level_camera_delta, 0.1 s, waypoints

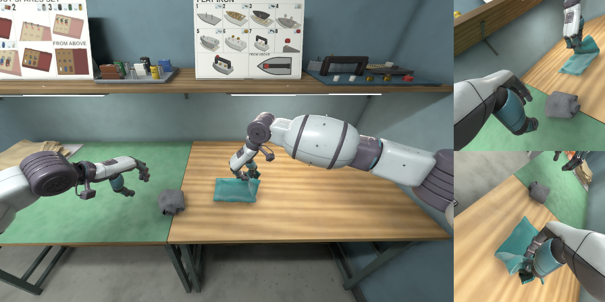R 91 524 517, 37 91 19, -93 37 5, 0, tips 23 48 152, 30 69 154, 6 68 153. L -328 476 424, 9 98 19, -42 21 -89, 44, tips 22 -26 153, 30 -90 154, 6 -91 154. Base. Head 0 37. Camera 1403, 0 60 80, 100 0 0

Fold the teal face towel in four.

R460510500497501486500t501521492i499486495m500496498 L501500500500499500499t500500500i500500500m500500500 B500500500 E497499
